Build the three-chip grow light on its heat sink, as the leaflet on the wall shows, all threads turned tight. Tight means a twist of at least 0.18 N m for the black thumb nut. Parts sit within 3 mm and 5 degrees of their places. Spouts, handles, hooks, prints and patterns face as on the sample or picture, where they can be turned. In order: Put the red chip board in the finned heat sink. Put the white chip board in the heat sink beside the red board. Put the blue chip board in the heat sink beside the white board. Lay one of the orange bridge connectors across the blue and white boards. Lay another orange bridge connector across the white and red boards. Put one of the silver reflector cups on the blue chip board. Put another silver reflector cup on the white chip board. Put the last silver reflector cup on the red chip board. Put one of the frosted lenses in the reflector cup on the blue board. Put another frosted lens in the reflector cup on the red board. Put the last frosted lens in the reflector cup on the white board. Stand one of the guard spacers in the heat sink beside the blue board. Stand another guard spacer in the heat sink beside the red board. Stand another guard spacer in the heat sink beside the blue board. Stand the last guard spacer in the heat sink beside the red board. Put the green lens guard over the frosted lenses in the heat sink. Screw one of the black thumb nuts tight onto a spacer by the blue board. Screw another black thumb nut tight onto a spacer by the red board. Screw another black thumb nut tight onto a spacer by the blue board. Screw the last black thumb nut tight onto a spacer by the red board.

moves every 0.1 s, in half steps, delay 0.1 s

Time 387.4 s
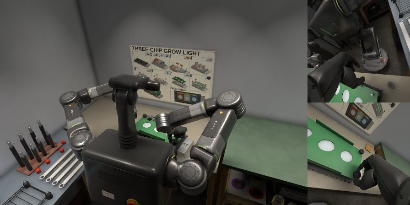C533 R516699461499600500571500570013t515526624i515565625m507544564r490542557l479541552e570621426 L454681481500600500488500599020t515477624i515429625m506456574r490460566l479461560e385641478

R504496495501610498500t501508499r500501500e440504536
R504498495500610500500e448498526
R501496496500610500500
R501496496500612500500
R502498494498610499500e489524513
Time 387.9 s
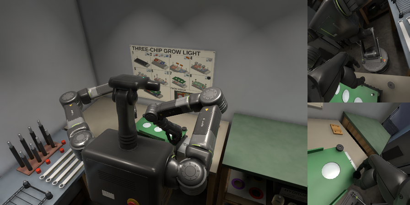C533 R517698461500600500599500484014t515526625i515565625m507544564r490542558l479541552e556622434 L454681481500600500488500599020t515477624i515429625m506456574r490460566l479461560e385641478

R501498496500610500500
R499498496500610500500
R499498496500610500500
R501498496500610500500e534514489
R501498496500610500500
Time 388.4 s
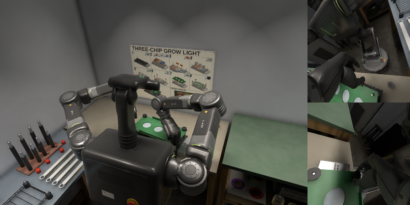C533 R517699461500600500544500410014t515526625i515565625m507544564r490542558l479541552e558628435 L454681481500600500488500599020t515477624i515429625m506456574r490460566l479461560e385641478

R501498498500610500500t502508498i500494499e559518473
R499498497500610500500
R501498498502610501500
R501496496502584501500t501503499i501497499
R501496496499546502500t499499500i501500500
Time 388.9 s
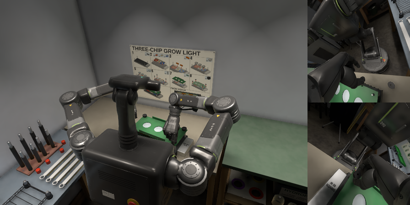C533 R516699461500600500452500412013t516527624i515565626m507544564r490542558l479541552e572630428 L454681481500600500488500599020t515477624i515429625m506456574r490460566l479461560e385641478

R501498498500488500500t499498500i500500499
R501498498500434500500t500498500i500501500e456502533
R501498498502400501500t500498500i500502500
R501498498500390500500t500497500i500503500
R501498496500390500500
